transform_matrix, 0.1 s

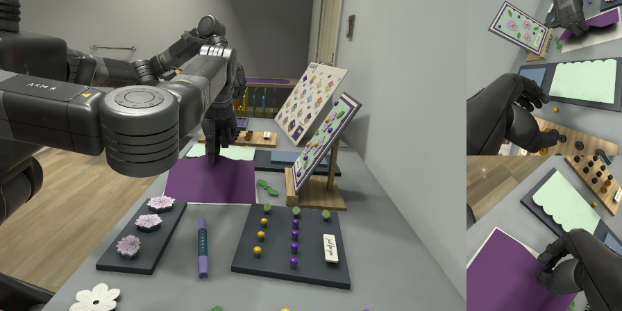R 471 0 63, -3 -31 -95, 11 94 -32, 0, tips 15 40 124, 23 52 125, 6 53 125, -10 43 56, -22 42 51. L 516 307 163, 0 0 -100, -48 88 0, 44, tips 15 -17 124, 21 -76 125, 4 -76 126, -12 -77 122, -27 -79 109. Base. Camera 452 -743 325, 9 94 -32, 100 -8 3
right matrix: -0.993 0.110 -0.032 0.471 0.114 0.943 -0.314 0.000 -0.004 -0.315 -0.949 0.063; gripper: 0.000; thumb: 0.015 0.040 0.124; index: 0.023 0.052 0.125; middle: 0.006 0.053 0.125; ring: -0.010 0.043 0.056; little: -0.022 0.042 0.051
left matrix: -0.878 -0.479 -0.002 0.516 -0.479 0.878 0.000 0.307 0.001 0.001 -1.000 0.163; gripper: 0.044; thumb: 0.015 -0.017 0.124; index: 0.021 -0.076 0.125; middle: 0.004 -0.076 0.126; ring: -0.012 -0.077 0.122; little: -0.027 -0.079 0.109
base: 0.000 0.000 0.000

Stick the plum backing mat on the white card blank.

right matrix: -0.994 0.111 -0.027 0.471 0.114 0.966 -0.233 0.003 0.000 -0.235 -0.972 0.050; thumb: 0.015 0.047 0.121; index: 0.023 0.049 0.124; middle: 0.006 0.049 0.123; little: -0.021 0.042 0.051
left matrix: -0.878 -0.479 -0.001 0.516 -0.479 0.878 0.000 0.307 0.001 0.001 -1.000 0.163; little: -0.027 -0.078 0.109
